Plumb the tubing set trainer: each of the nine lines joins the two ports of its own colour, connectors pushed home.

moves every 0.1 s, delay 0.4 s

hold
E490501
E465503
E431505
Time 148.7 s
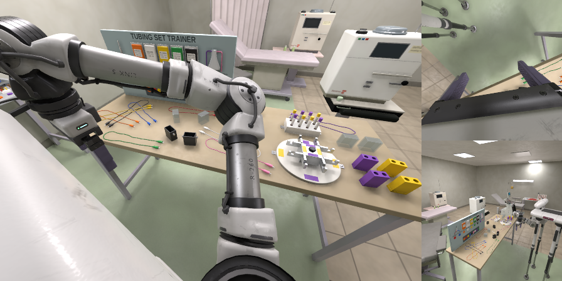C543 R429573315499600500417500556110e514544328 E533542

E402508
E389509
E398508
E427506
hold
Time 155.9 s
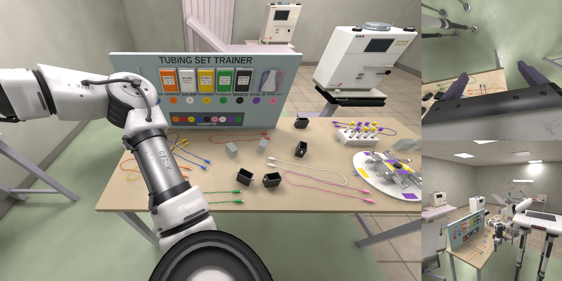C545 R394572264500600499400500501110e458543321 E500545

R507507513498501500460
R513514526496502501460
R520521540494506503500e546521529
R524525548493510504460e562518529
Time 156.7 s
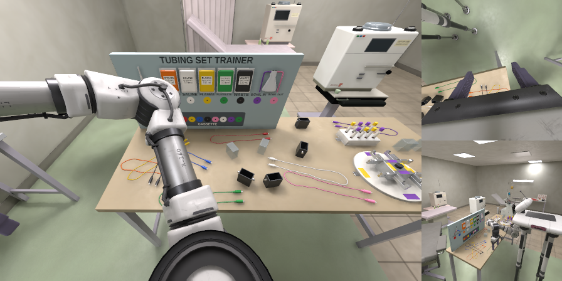C545 R400578276497600493400497506077e467549328 E500545

R527528555495514504500
R527528554495514504500
R527528555495515504500
R527527555495515504500
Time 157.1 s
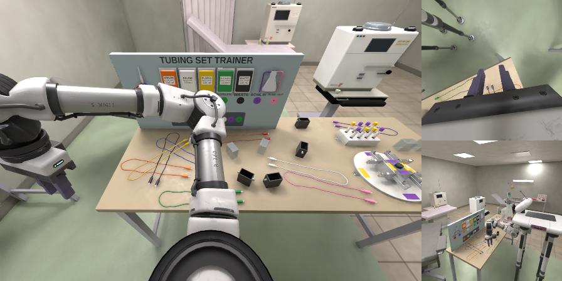C545 R413591300486598484405491529032e501565338 E500545

R527527556495514504500
R526527555494514504500
R526528555493514504500
R527527556493514504500
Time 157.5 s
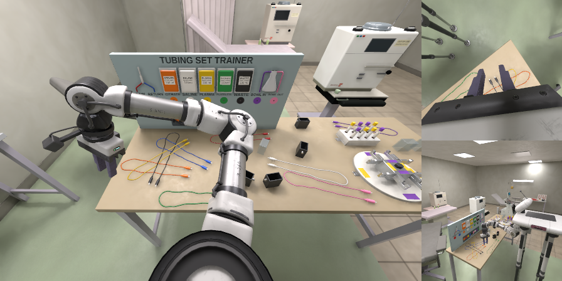C545 R422601320477595481412488546032e517575337 E500545

R527527556493514504500
R527527556493514503500
R527527555493513503500
R527527555492513503500
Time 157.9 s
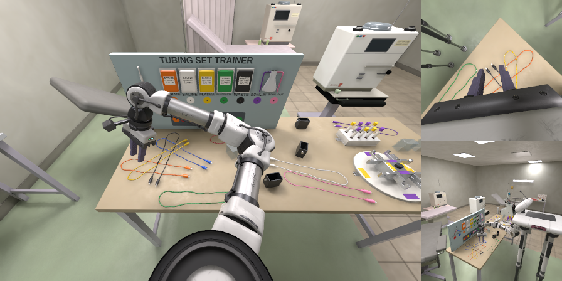C545 R433612342468592477423489563032e532587332 E500545

R526529554492513504500
R525531553493512503500
R522533546495509502500
R517533538497506501500
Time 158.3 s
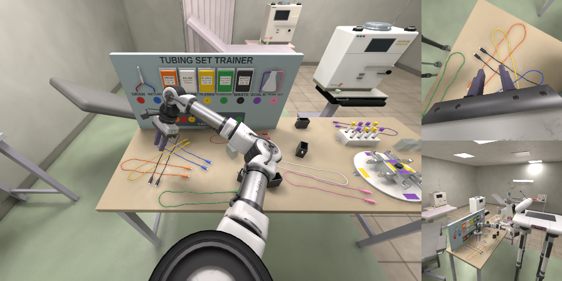C545 R446625367458587474439494579032e539597328 E500545

R510531523
R504526511
R501515503
R500506500500500500500
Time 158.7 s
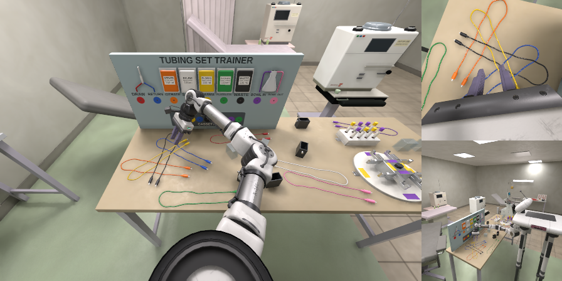C545 R455637384452583472450499586032e537601328 E500545

hold
hold
hold
R500484500
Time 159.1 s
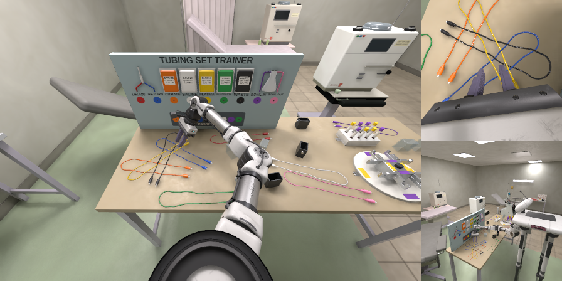C545 R457646388451583473451500587032e534604329 E500545

R501469499499501499500
R504465499496509493500
R507474498492518487500
R508482498489524483500
R508487498489526482500
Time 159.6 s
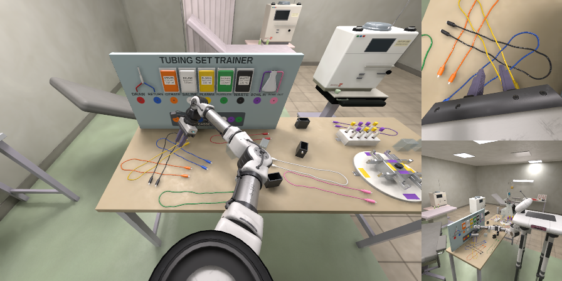C545 R456644388451583472451500587032e534603329 E500545

R508489498490527482500e498482504
R509489498491527482500e498483503
R509489498491528482500
R510490497492528482500
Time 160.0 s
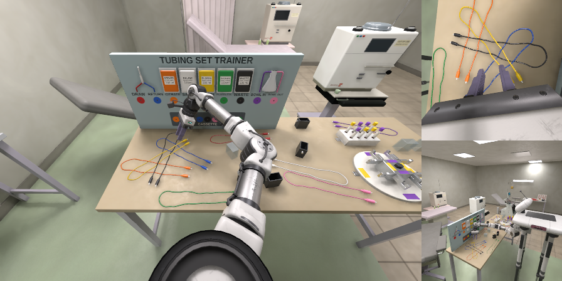C545 R459632388460588474476517595032e535592331 E500545

R510491497494529482500
R511490497495529482500
R511490497496529482500
R511490497497529483500e497475501
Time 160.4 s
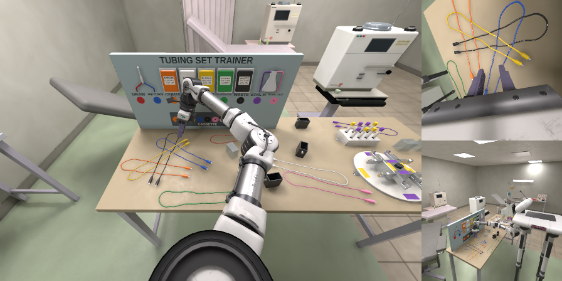C545 R463628387473593475519531593032e535585332 E500545

R511491497499529483500e499470499
R512491498500529483500e498471498
R511491497500527484500
R510493497501524486500
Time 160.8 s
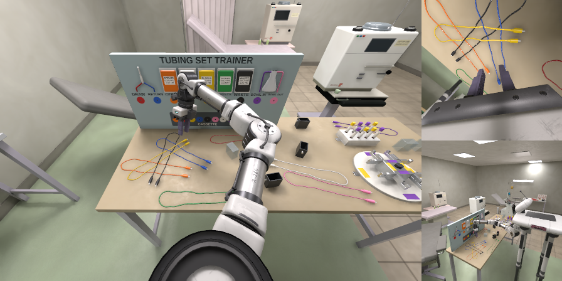C545 R467624385487596477561526575032e534576332 E500545

R510492498501518490500
R509492498501512493500e502486496
R506495498501507497500e503490497
Re502494498
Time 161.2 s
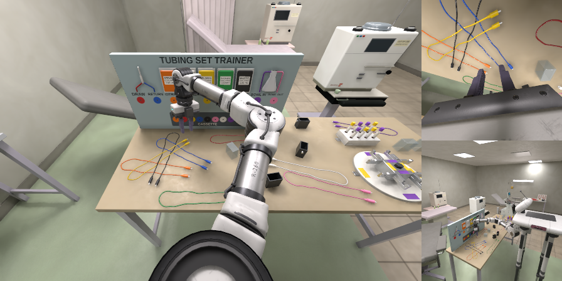C545 R472620384501598478589509545032e533566331 E500545

R500501500500500500500
R500500500
hold
B499502500
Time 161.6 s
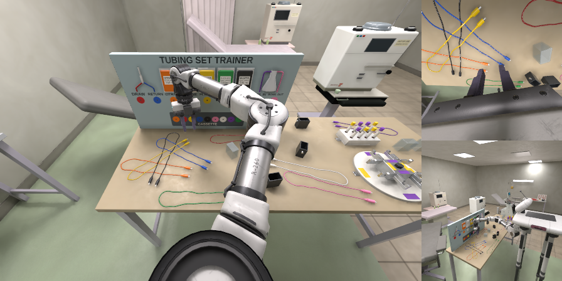C545 R475617384506598480595501531032e534563330 E500545

B495508500
B490517500
B485527500
B481534500
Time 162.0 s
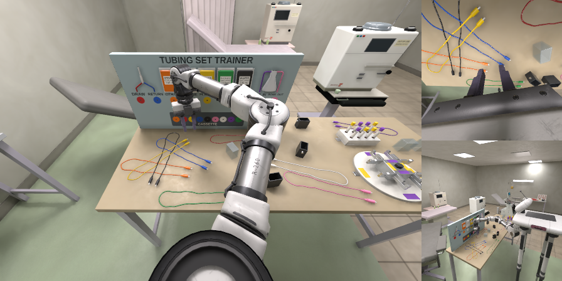C545 R475618384506598480595501531032e534562330 E500545

B478538499
B477539499
B478538499
B480534500
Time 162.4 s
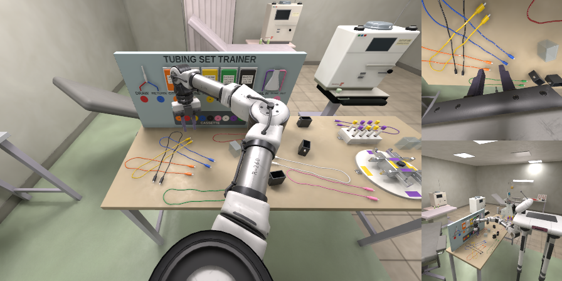C545 R475618384506598480595501531032e532562329 E500545

B484528500
B489520500
B494510499
hold
